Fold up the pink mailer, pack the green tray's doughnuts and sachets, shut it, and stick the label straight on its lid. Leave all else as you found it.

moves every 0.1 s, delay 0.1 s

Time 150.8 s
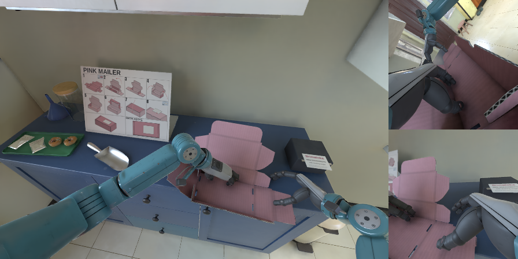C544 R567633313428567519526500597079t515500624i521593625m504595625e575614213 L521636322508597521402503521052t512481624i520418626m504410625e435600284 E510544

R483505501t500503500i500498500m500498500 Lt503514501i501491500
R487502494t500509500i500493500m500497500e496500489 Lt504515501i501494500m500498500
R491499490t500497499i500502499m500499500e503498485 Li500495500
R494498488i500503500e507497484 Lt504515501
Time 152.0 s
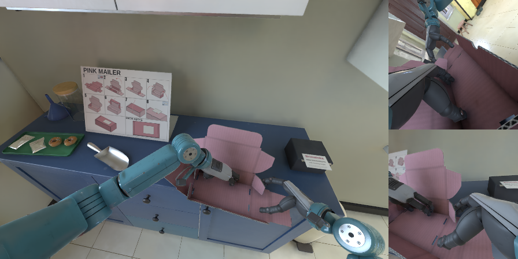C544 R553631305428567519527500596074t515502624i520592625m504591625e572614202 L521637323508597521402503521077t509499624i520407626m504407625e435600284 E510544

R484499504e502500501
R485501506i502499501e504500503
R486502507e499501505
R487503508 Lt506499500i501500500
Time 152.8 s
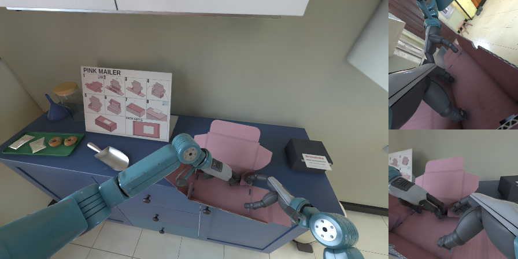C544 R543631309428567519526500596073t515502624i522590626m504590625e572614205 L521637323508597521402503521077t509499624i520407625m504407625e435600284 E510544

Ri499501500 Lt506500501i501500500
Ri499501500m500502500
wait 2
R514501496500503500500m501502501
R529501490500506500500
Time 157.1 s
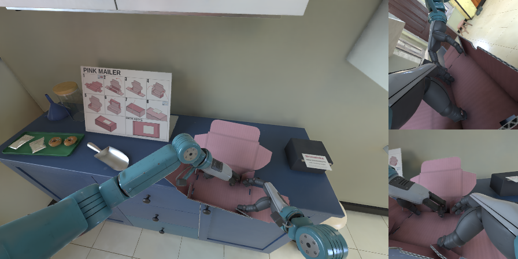C544 R540632307432567530541500591075t515502624i521591625m504591626e569614199 L521637322507597521402503521077t509499624i520407625m504407625e435600284 E510544

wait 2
Rt499500500
R500502501
hold
R500501501
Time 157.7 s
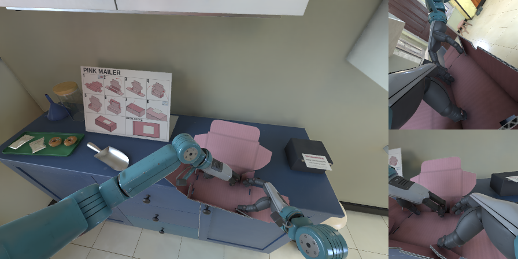C544 R540633307432567530541500591074t515502625i521591625m504591626e569614199 L521637322507597521402503521077t509499624i520407625m504407625e435600284 E510544

hold
Rt499497500i500503501m500503500
R500501503t499496500
Rt499496499i500503500
hold
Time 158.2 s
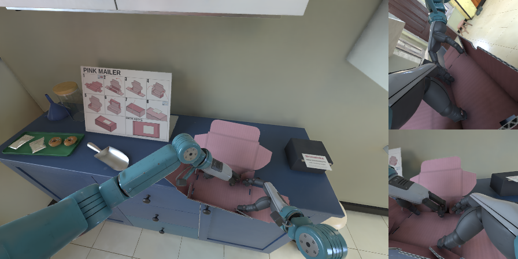C544 R540633308432567530541500591079t514499624i521593626m504594626e569614199 L521637322507597521402503521077t509499624i520407625m504407625e435600284 E510544

Rt501505501i500500499m500498500
Rt501516501i500493501m500495500
Rt501517501i500491501m500494500
Rt500508500i500495500m500498499
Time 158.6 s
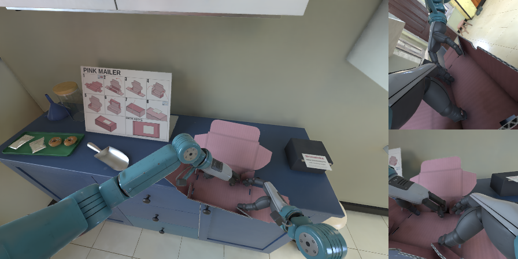C544 R540633308432567530541500591062t515512625i521588627m504590626e569614199 L521637322507597521402503521077t509499624i520407625m504407625e435600284 E510544

R512500498500496500500t500497500i500500499m500501500
R534497492500490500500t500492500i500504499m500503500
R550492486500489502500t500492500i500504500
R552485482502494506500t500494500i500504500m500502500
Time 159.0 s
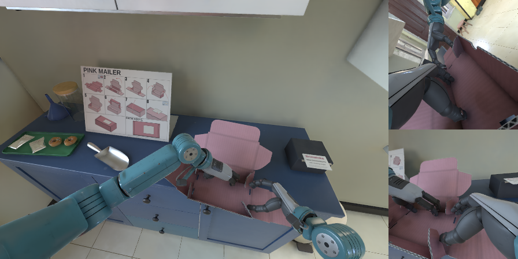C544 R552631304429567523531501595067t515508625i521589626m504591625e587608198 L521637322507597521402503521077t509499624i520407625m504407625e435600284 E510544

R538485485502498507500t500492499i500505500m500503500
R518492493
hold
R500501501
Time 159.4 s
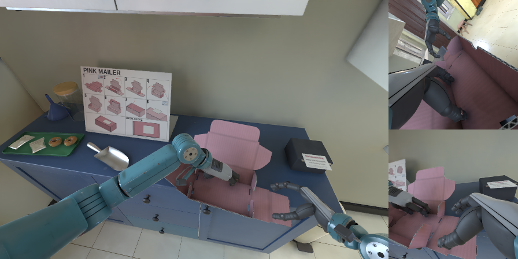C544 R562627299425562523529501596078t515500624i521594626m504594625e597601193 L521637322507597521402503521077t509499624i520407625m504407625e435600284 E510544

hold
hold
R498500504504496504500t500494500i500505500m500505500e502500503 L498506501499500500500
R497499506509493509500t500490500i500509500m500509500 L500501501500500500500
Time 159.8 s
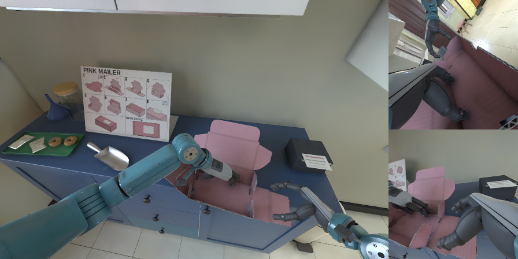C544 R562627300423560522527499596082t515499624i521595626m504595625e597601193 L521637323507597521402503521077t510499624i520407625m504407625e435600284 E510544

R498499507511492510500 L500497500
R498499507510491510500 L499495498t504501500
R497499507510491511500i500501500 L496496497499505500500t501501500i501499500m500499500
R497499507511491511500m500501500 L494499496498509500500
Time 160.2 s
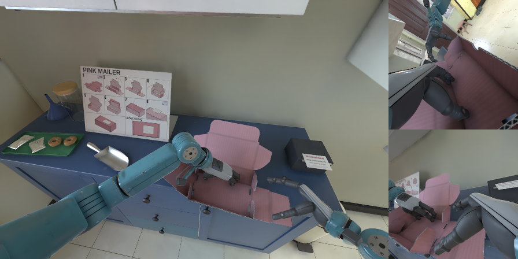C544 R560626302412544520516488598096t515490624i521603625m504603625e596603198 L521635322507598521403502524078t515500624i521407625m504406625e434599285 E510544

R497499507511491511500 L495503496499507500500t500501500
R497498507511491510500 L498505497
R496498507511492510500 L499507498
R494499507510492509500 L500508499
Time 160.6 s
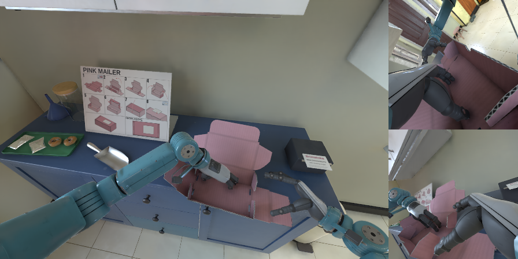C544 R559624305405526514507473596096t515490624i521603625m504603625e589609207 L520636320509598520405503530080t515501624i521406625m504406625e433599285 E510544

R485502508506495506500 L499510499
R477504509 L499511500
R482504506 L498512501t502498500
Li500499500
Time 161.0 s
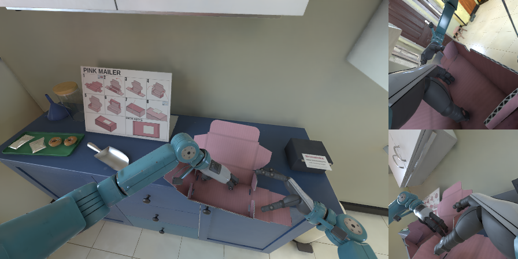C544 R552625308403520511504468595096t515490624i521603625m504603625e584612213 L520637320509598520405502530081t514502624i521406625m504406625e434599285 E510544

hold
Lt503497501
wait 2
R500503501497499501500 Lt503496501
R500506502495499501500 Lt504496501
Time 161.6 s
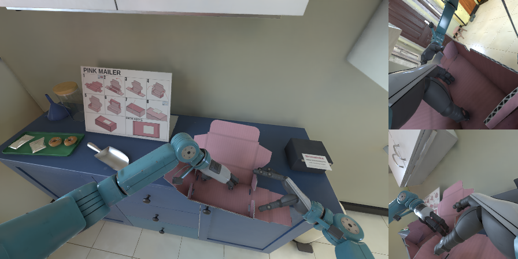C544 R551625308403520510504470595096t515490624i521603625m504603625e584612213 L520636320509598520405502530081t514502624i521406625m504406625e434599285 E510544

R500507502496500501500
R500506501
R499505497501500500500 Lt504496501
R498504493503500499500m499499500
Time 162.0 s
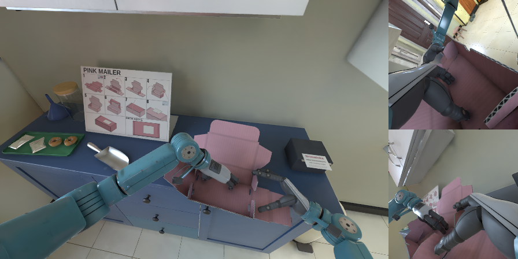C544 R551627308402520510504472596096t515490624i521603625m505605625e584612213 L520636321508598520405502530081t514502624i521406625m504406625e434599285 E510544

R497503491504500499500 Lt504495501
R497503490504500499500m498497500 Lt505495501i499499500
R497504490503500499500m498496500
R496504490503501499500 L499512500
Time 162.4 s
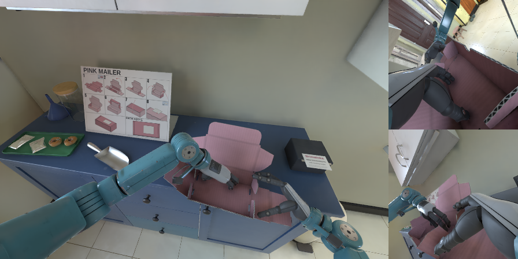C544 R550628304403521511503466594096t515490624i521603625m505605625e582612210 L520636321508598520405502530081t514502624i521405625m504406625e434599285 E510544

R495505490502502500500m497496501 Lt505495501
R495505491502504501500
R493505494502509503500m497496501
R491505498502514504500e474503480 Lt505494501
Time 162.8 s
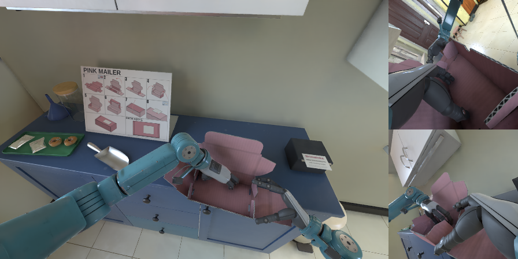C544 R547629300404518522514461591096t515490624i521603625m505604625e576613204 L520636321508598520405502530081t514502624i521405625m504406625e434599285 E510544

R490504501501517505500e473501479 Lt506494501
R490503502501517505500m497497501e475500481
R493503502499513504500e484499486 Lt506494501i501500501
R496502503496508503500e494498491 L498510500t506493501
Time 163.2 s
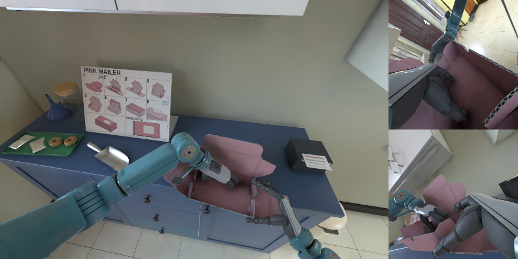C544 R544629301409512540533460586096t515489623i521603625m505603626e567613196 L520636321508598521405502530081t514502624i521405625m504406625e434599285 E510544

L498502499
Rt501502501 L499494498
Rm496498500 L500493498
Lt499501499i500501499
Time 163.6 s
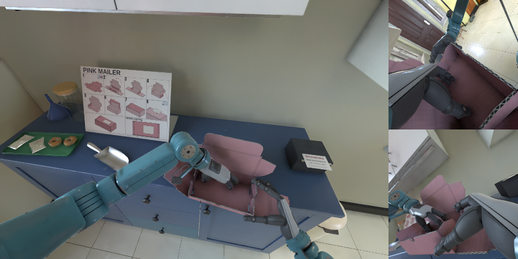C544 R544629301410512543536462585096t515490624i521603625m505603626e566613195 L519635320508598520405502530075t520496625i521405626m504406625e433599285 E510544

Rt500505502i500497501m498498500 Lt496504499
Rt500510503i500494502m499496501 Lt496505499
Rm499496500
Rt500505501
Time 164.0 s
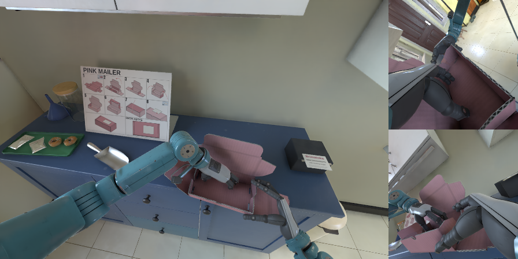C544 R544629301410512543536462585087t515498626i521598627m506602625e566613195 L519635320509598519405503530079t516500624i521406625m504406625e433599285 E510544

R500502500t500499500i499500500 L500500500t499501500
Ri500501499 L499499499
R500502500499500501500t500498499i500502499m498498500
Rm498499500
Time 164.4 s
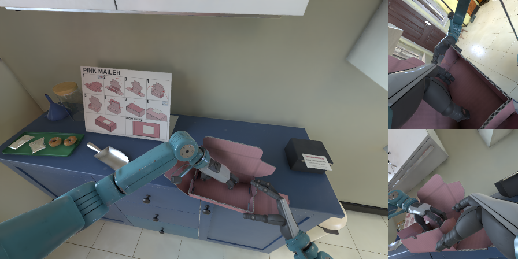C544 R544629301410512543536463586088t515496625i521595627m506602625e566613195 L519634319509598520405503530080t515501624i521406625m504406625e433599285 E510544

Rt500497499i500506498m498501500
Rt500495499i500508498m498502500
hold
hold
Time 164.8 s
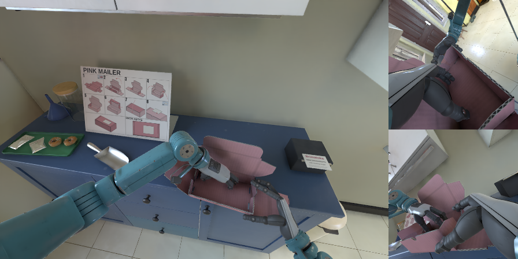C544 R544629301410512543536463586096t515491624i521602625m506605625e566613195 L519634319509598519405503530080t515501624i521406625m504406625e433599285 E510544

Rm497499501
L499496500t500496500i500504500m500504500
L493478499t500490500i500510500m500509500
R500501501m496497500e507499500 L485460499t500487500i500513500m500512500
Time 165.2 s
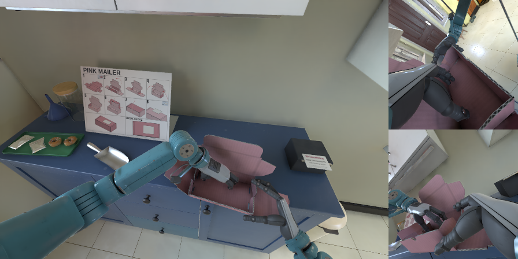C544 R544629301410512543536463586096t515491624i521603625m506605625e566613195 L518630319509598520405503530072t515497624i521411625m504410625e431598286 E510544

R500501502e510499500 L479454499t500488500i500513500m500512500
R501502502e509499500 L474458501t500499500i500501500m500504500
L465468505500501498500t500489499i499507499m500503499
Rm496498500 L456478509501501496500t500499500i500503500m500502500e465494495
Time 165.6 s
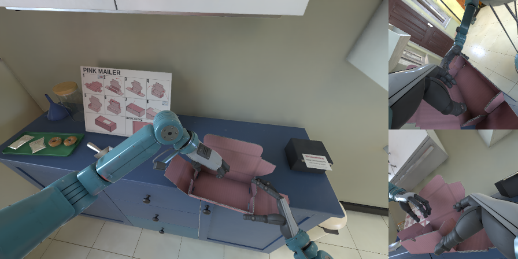C544 R544629302410511543536462585096t515491624i521603625m505604625e569613195 L504612320511597520405505530048t515484624i521422625m504420625e422593289 E510544

L451487512501501497500t500496500i500505500m500504500e463494490
L450493514t500499501m500504501e464492490
L450497516t501484498i500509499m500504500
L450501516499500499500t500499500i500500501m500502500
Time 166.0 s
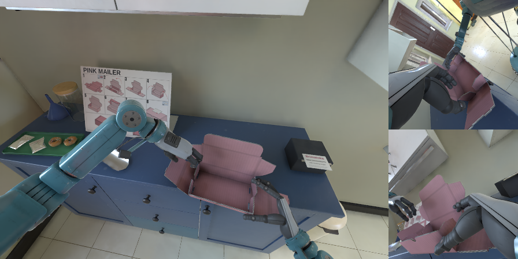C544 R544629302410511543536462585096t515491624i521603625m504603625e569613195 L486608325513597521405506531039t516480624i521427625m504424625e407590285 E510544

L451504515499501497500t499502500i500498500
L454511513497502494500
Rm496498501 L461527508493504485500t500503500
L472541503490506478500t500501500
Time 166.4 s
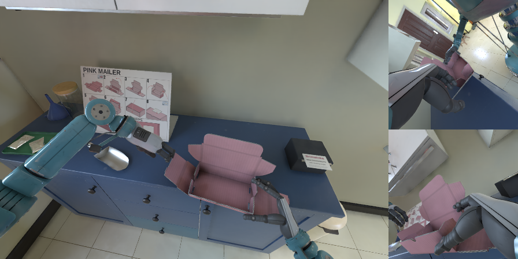C544 R544629302410512543536462585096t515491624i521603625m504604625e569613195 L465616330530595513409524534042t515482624i521425625m504425625e396588277 E510544

L491542499491505478500
L507534498494503484500
L509520498498502492500
hold
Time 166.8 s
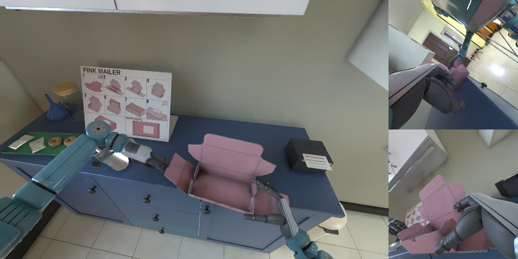C544 R544628302410512543536462585096t515491624i521603625m504604626e569613195 L467628329549587504418545535042t515482624i521425625m504425625e401595273 E510544

hold
hold
Rm497498500 L510496499498501494500
L520492496496503487500
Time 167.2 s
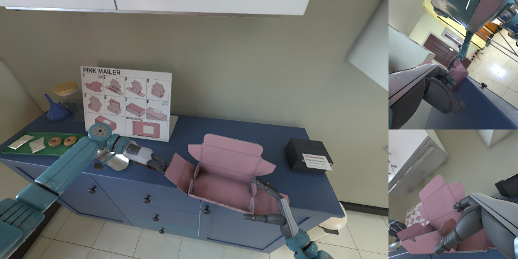C544 R544629302410512543536462585096t515491624i521603625m504604626e569613195 L470626328554584502421550536042t515482624i521425625m505425625e402596273 E510544

L525491495495504484500
L525491495494504484500
L525491494495503485500
L526492493496503486500
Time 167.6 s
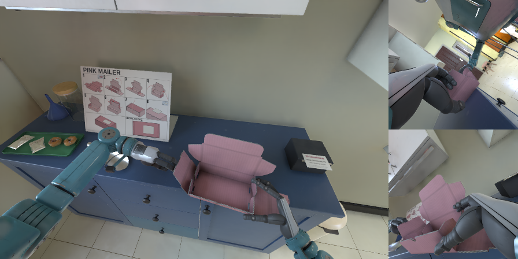C544 R544629302410512543536462585096t515491624i521603625m504603625e569613195 L480622326570571494435567535042t515482624i521425625m505425625e410600274 E510544

L528494492496503488500
L528496493497502491500m499499500
L518498495499501495500
hold
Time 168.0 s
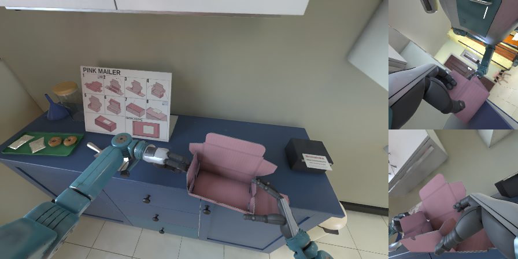C544 R544629302410511543536462585096t515491624i521603625m504604625e569613195 L490620323579561489446577534042t515482624i521425625m504425625e418603274 E510544

Rm497497500 L501500500
hold
Li500499501
Re514497499
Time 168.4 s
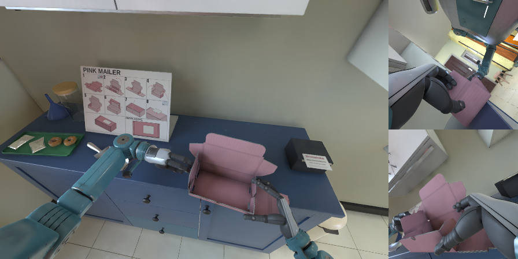C544 R544629302410512543536462585096t515491624i521603625m504603625e569613195 L490620323579561489446577534042t515482624i521425625m504425625e418603274 E510544

Re526494499
R500502500m496498500e530493500
Re528492502
Rm497499500e527492504
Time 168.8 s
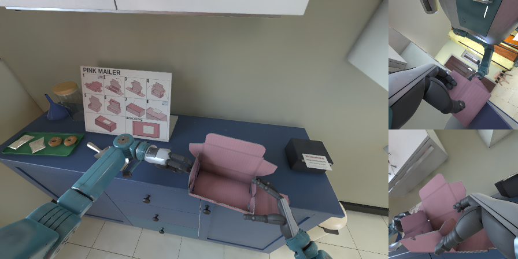C544 R544628302410512543536462585096t515491624i521603625m504603625e580610195 L490620323579561489446577534042t515482624i521425626m504424625e418603274 E510544

Re525492505 Li500499500
Re523493505
R499505500498502500500 L500501501
R498508499497505501500 L500502501
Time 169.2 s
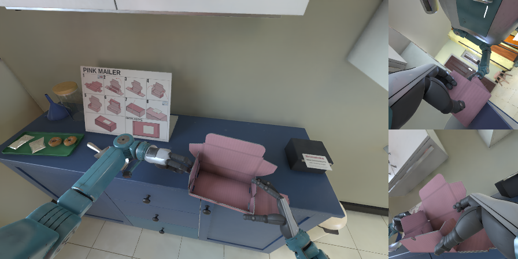C544 R544629302411512544537462585096t515491624i521603625m504603625e587608196 L490620323579561489446577534042t515482624i521425626m504424625e418603274 E510544

R494507500496510501500 L500503501
R491505501495515502500e457508481 L501504501
R490504503495518502500e444507479 L501504502499500500500
R491503504494520503500m494496501 L501503502i500499499
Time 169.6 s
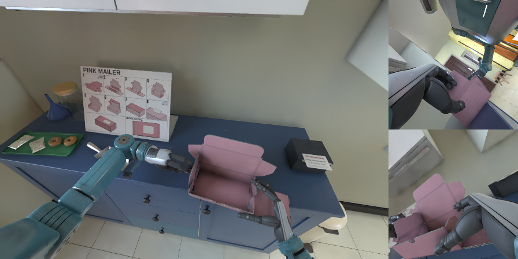C544 R541629303420512559553465577096t515491624i521603625m506605624e571611190 L490621323579560489446577534042t515482624i521425626m504424625e419603275 E510544

R491503504494520503500
R492503504495519503500m494495501
R495504504496513503500e461497497 Li500498500
R498504502m494494501 Li500498501
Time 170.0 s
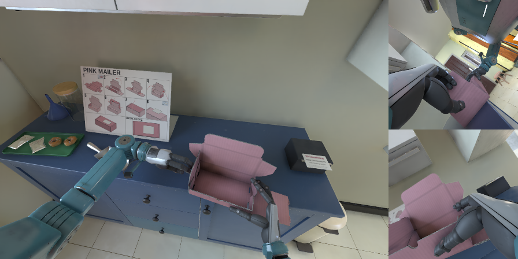C544 R539628305437512577571469563096t514489623i521603625m505605625e550610186 L491622323579560489446577534042t515482624i521425625m504424625e419603275 E510544

R500504501497502502500t501502501
R500505500m493493502
Rm493494501
Rt502503501
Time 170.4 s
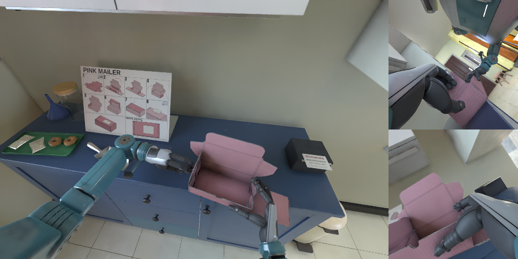C544 R538628305438513577571469563096t514489623i521603625m505604626e549610186 L491622323579560489446577534042t515482624i521424625m504424625e419603275 E510544

Rm493493501
L505499501491503503500
Rt502503501 L511498501481506507500
Rm494493500 L515500499484505506500
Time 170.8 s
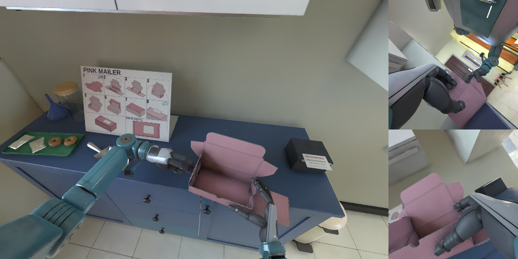C544 R538628305438513577571469563096t515490624i521603625m504604626e549610186 L492621323576562477444579526042t515482624i521425625m504424625e421602279 E510544

L516504496493502503500m501500500
L515506495500500506500
L515507495504500513500
L514507496508500521500i500497501
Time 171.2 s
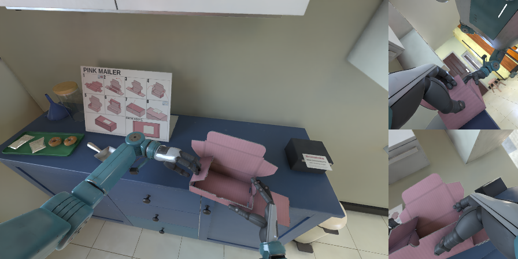C544 R538628305438513577571468563096t515490624i521603625m504604625e549610186 L498623321568568474436573524042t515482624i521424625m504425625e423601279 E510544

L511507496510500526500
L508509498508499521500i500501500m499499501
Rm493493501 L505512499504499511500
L503510499501500504500m499499501
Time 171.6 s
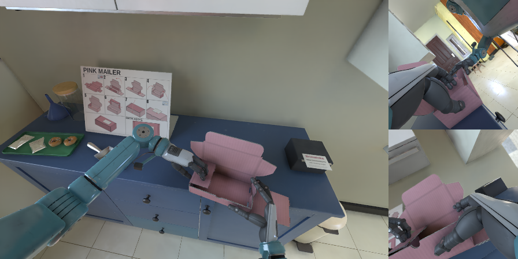C544 R538628306438513577571468563096t515490624i521603625m504604625e549610186 L500628320546587483418549531043t515482624i521424626m504424625e421600281 E510544

Rt503503501 Lm500500501
hold
Rm494492500
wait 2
Re506500499 Li500501499
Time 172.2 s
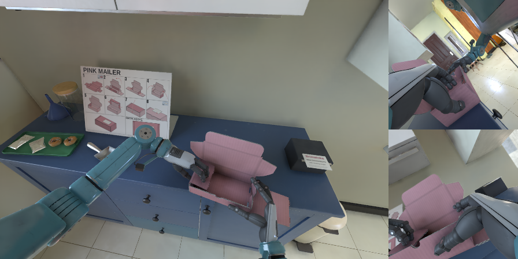C544 R538628306438513577571468563096t515490624i521603625m504603625e549610186 L500628320546587483418549531043t515482624i521424626m504424626e421600281 E510544

hold
R500505500497502503500e503500499 L500502500m501501500
R499505501497503503500t503503501m493493501
R499504502497504503500
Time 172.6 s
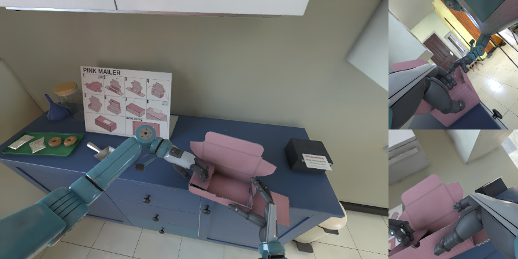C544 R538628306439512578572468562096t515490624i521603625m504603625e550610186 L500628320546587483418549531043t515482624i521425625m504424626e421600281 E510544

R499504502497504503500m494494501 Li500500501m500502500
R499504501497504502500
hold
Lm500502499
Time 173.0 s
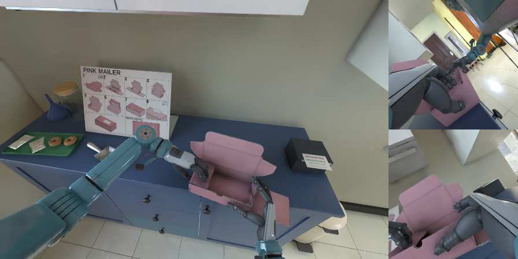C544 R538628306442513580575469559096t516490624i521603625m503602625e546610186 L500628320546587483418549531043t515482624i521425626m504424626e421600281 E510544

Rm495495501
Lt500499500i500501500m500502499
Rt501503501m495496501 L502504500503500509500t500495500m500501500
R500504501498500503500 L506507499508501522500
L508509498512502532500t500495500
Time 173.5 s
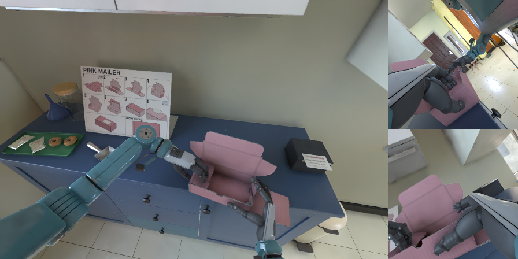C544 R538627306442513580575469559096t515491624i521603625m503603626e547610186 L501630320532594487412535533038t515479624i521426626m504425625e421598283 E510544

R501503501498499502500 L507510498514501537500t500499500i500502500m500501500
Rm496496500 L503512500511500528500t500495499i500505499m500502499
L499514502506499514500t500494499i500506499m500503499
L497511502m500502500
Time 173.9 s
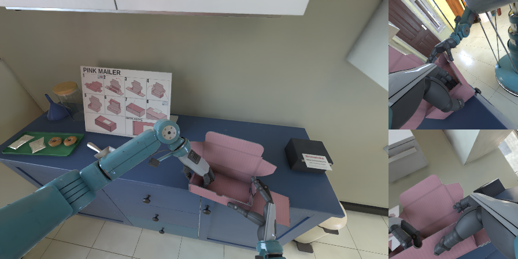C544 R538627306441513580574469560096t515490624i521603625m503602626e548610186 L501634320494600502407494536031t515475624i521430625m504427624e425593290 E510544

Rm496498500 L498506502500500501500m500502500
L498502502t500497499i500502500m500502500
Rm497498500 L498501501500500501500t501496499i500503500m500502500
L497501501t501495499i500504500m500502500
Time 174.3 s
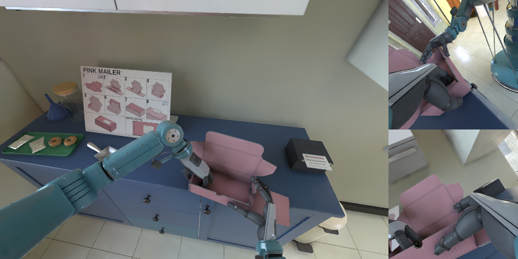C544 R538627306441513580574469560096t515491624i521603625m503602626e548610186 L500636321493600502407493536026t515471623i521432625m504429625e425593290 E510544

L498501501501500501500t501495499i500504499m500502500
Rm497498500 L498500501501500501500t500494499i500505499m500503500
L499500501500500502500t500494499i500506499m500503500
L499500501t500494499i500506499m500503499
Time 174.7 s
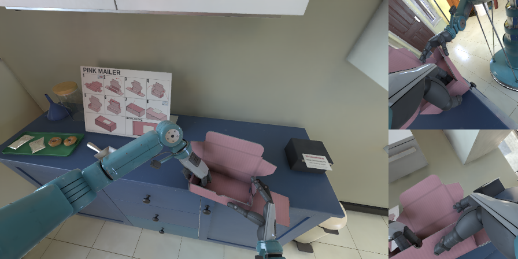C544 R538627306441513580574470560096t516491624i521603625m503603625e548610186 L499636321491600503407491536018t515467622i521435624m504432625e425593290 E510544

Rm497498500 Lt501493498i500507498m500504499
Lt501492498i500507498m500504499
Rt500502500 Lt501492498i500508498
Rm498498500 Lt501491498i499508498m500503500
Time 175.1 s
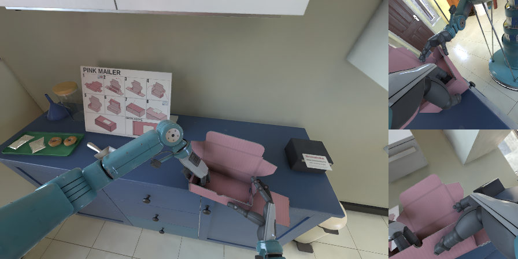C544 R538627306441513580574470560096t516491624i521603625m504603625e548610186 L499636321490599503407490536011t516464622i521438624m504436624e425593290 E510544

Rm498498500 Lt501490497i499508498m500503500
Lt501489497i499508498m500503500
Lt501488496i500509497m500503499
Lt501487495i500511496m500504499
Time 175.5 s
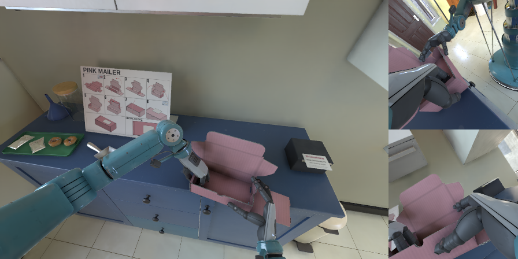C544 R538628306441513580574470560096t515492624i521603625m504604625e548610186 L499636321490599503407490536005t516461622i521442624m504440624e425593290 E510544

Rt501502500m497497501 Lt501485495i500512496m500504499
Lt502484494m500504499
Rt501503500 Lt502483493i499513495m500505498
Lt502481492i499514494m500506498
Rt501503501 Lt502480492i499515494
Lt502479491i499516494
